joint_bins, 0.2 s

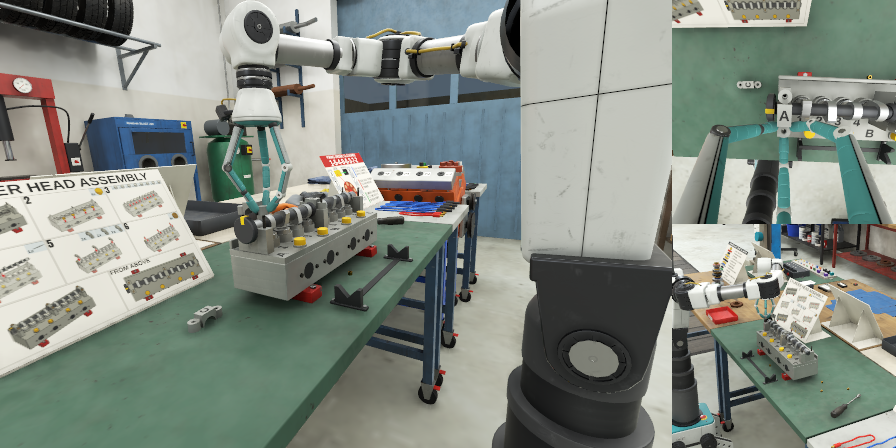R joints 105 35 -96 102 -81 89 0, 487 -63 981, 2 0 -100, -41 -91 -1, 16, tips 0 -15 199, 12 8 198, -12 6 198. Torso joints 320. Base. Camera 49 368 1083, 53 -82 -23, -84 -54 -4

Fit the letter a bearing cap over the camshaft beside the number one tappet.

127 128 127 128 126 127 128 2 128 128 128 128 128 128 128 128 128 128 128 128 128
